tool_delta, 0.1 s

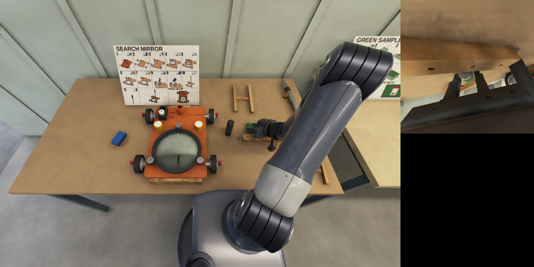R 261 698 493, -36 70 62, -86 0 -50, 33. Base. Head 0 57. Camera 716, 0 84 54, 100 0 0

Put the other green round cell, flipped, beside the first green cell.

R500500500500500500511 B500500500
